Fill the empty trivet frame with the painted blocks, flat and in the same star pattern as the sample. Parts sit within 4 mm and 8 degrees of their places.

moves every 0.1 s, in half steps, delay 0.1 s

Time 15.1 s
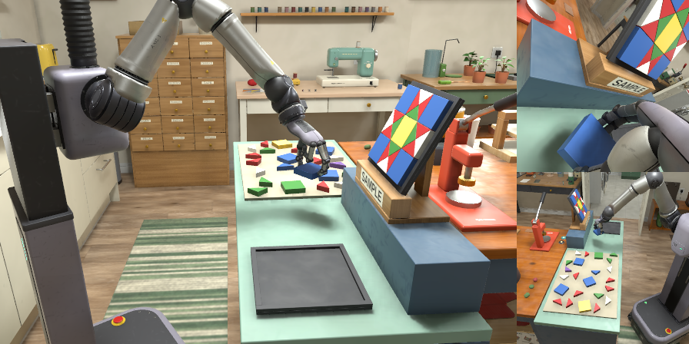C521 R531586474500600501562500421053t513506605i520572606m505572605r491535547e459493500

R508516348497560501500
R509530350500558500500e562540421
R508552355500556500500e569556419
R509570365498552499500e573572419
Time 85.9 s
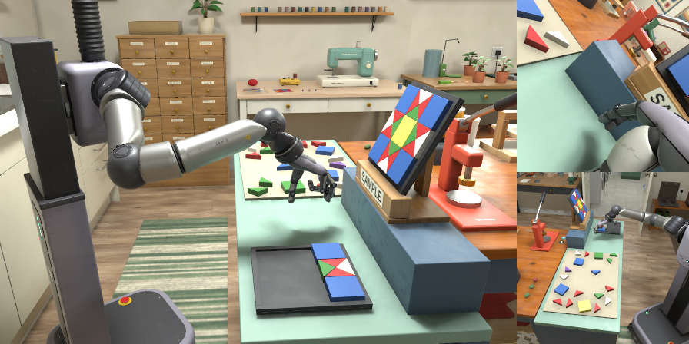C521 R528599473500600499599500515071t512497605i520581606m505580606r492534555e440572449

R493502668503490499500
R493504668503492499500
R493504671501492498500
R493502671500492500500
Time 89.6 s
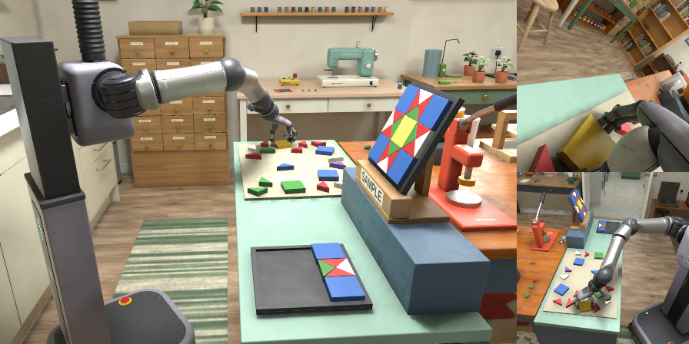C521 R521612616500600500592500538055t513504605i520571606m505571605r492534555e482542542

Ri500496500m500494499
Ri500495500m500493499
R505504506r500500498
Rr500500498
Rt500511499r500500498
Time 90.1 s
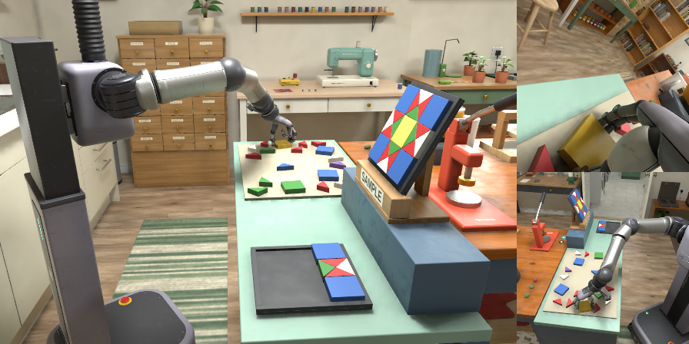C521 R521612616500600500592500538053t513506605i520571606m505571605r492534551e482542542

hold
Rr500500498
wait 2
R503494507t499512500r500501499e507480476
R503480507e508476474
R504462505
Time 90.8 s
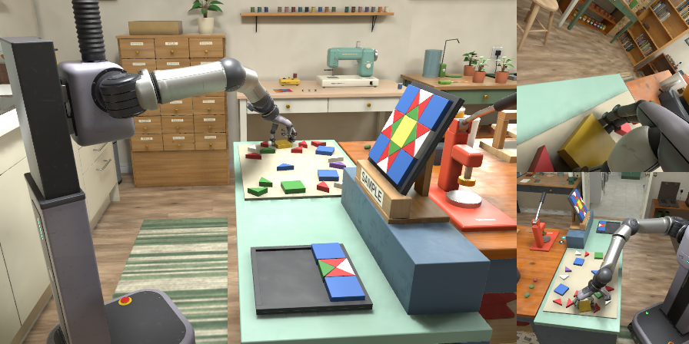C521 R521611616500600500592500538053t513506605i520571606m505571605r492534548e482542541

R504448505r500501499
R504442505
R501446506
R504462505
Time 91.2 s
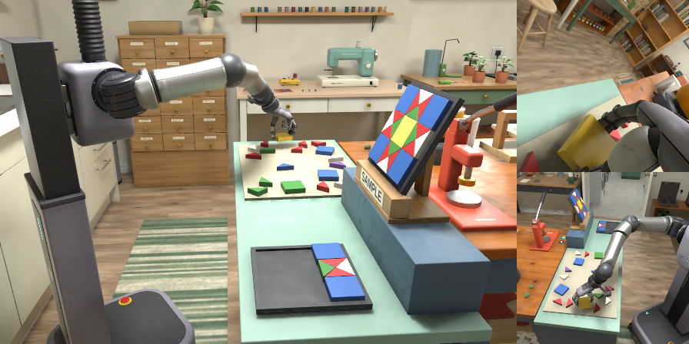C521 R521603616500600500592499538053t512506605i520571606m505571605r492535547e482538540

R504480505
hold
hold
Rt501512500r499501500
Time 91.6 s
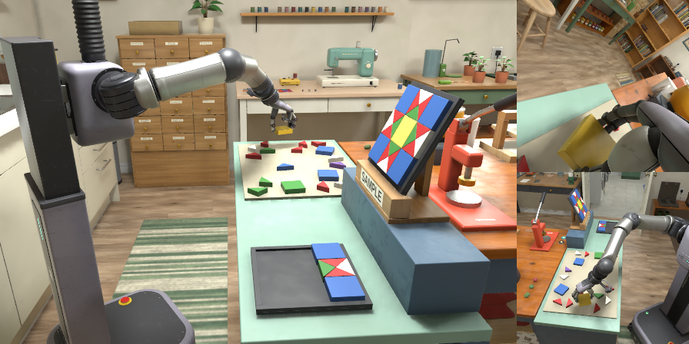C521 R521598616500600500592500538053t512506605i520571606m505571605r492536547e482535539

hold
hold
B502501497
B507504487
B516507473
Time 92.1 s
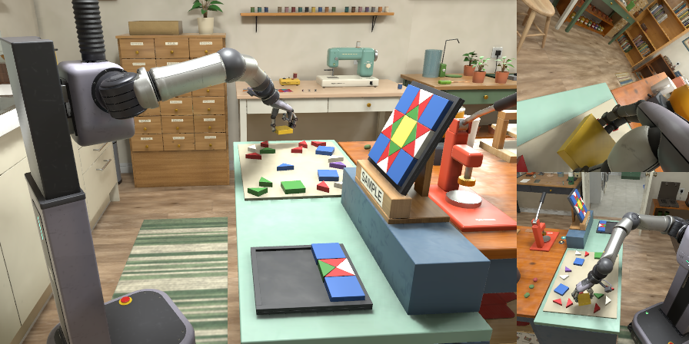C521 R522598615500600500593500538053t513506605i520571606m505571605r491536547e482535539

B525510460
B532513448
B537516438
B539518432
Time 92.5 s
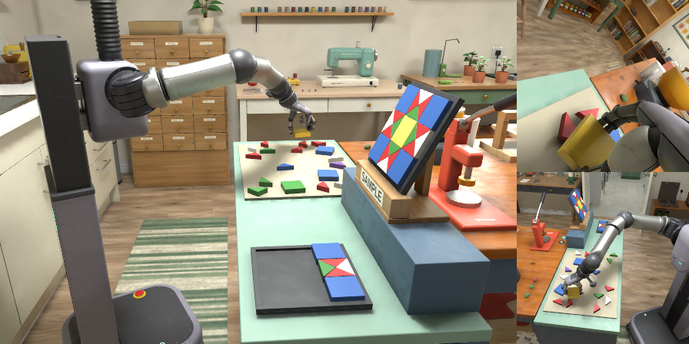C521 R540599607500600500597500525053t513506605i520571606m505571605r491536547e487535537

B541519428
B542519426
R504504501 B542518428
B540519432
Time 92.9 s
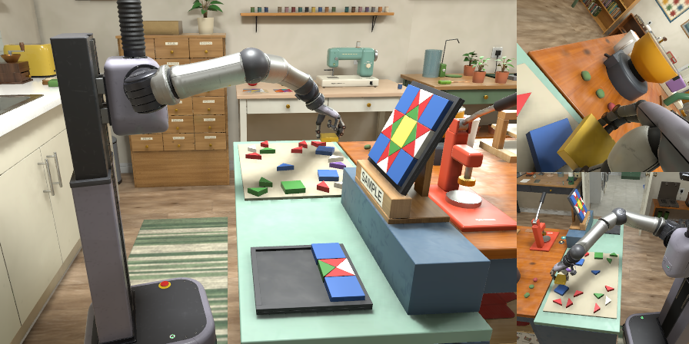C521 R563598589500600500600500504053t513506605i520571606m505571605r491536547e496534530

B536516440
B529512450
B522509462
B514506475
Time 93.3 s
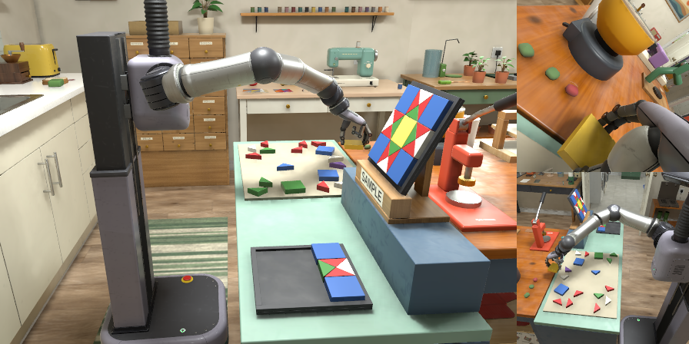C521 R578598569500600500599500487053t513506605i520571606m505571605r491536547e502533521

B507503489
hold
hold
hold
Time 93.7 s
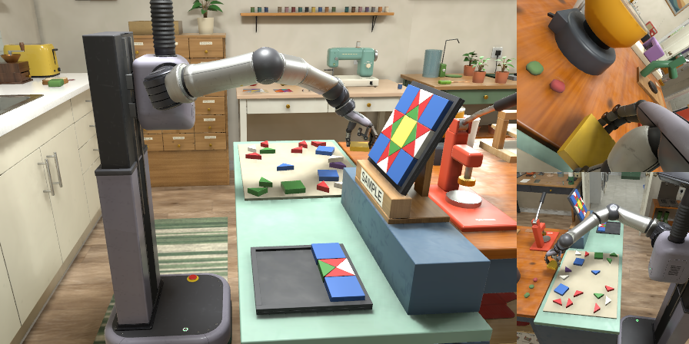C521 R580598566500600500599500483053t513506605i520571606m505571605r491536547e504533519

hold
R493502493500502500500
R480500479
R463500455500506500500
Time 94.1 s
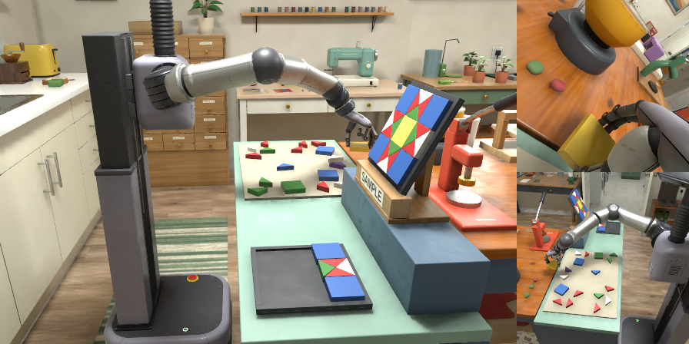C521 R579598564500600500598500483053t513506605i520571606m505571605r491536547e503533518

R446500434500510500500
R429500409500514500500
R417500391500516500500e444476391
R409502378500518500500e431484382
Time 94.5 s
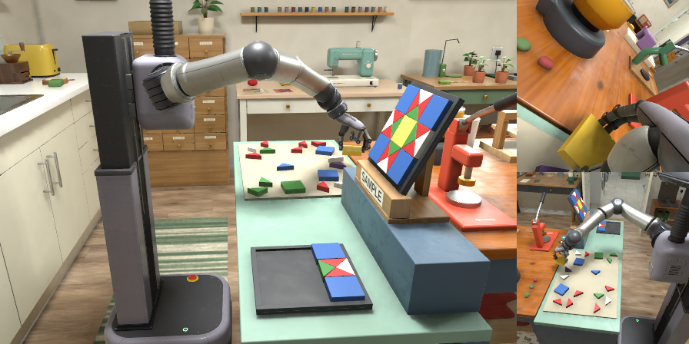C521 R570598553501600500597499477053t513506605i520571606m505571605r491536547e500529508

R408502373499520502500e421494382
R409502371499522502500
R412502371499524502500
R414502367499526502500
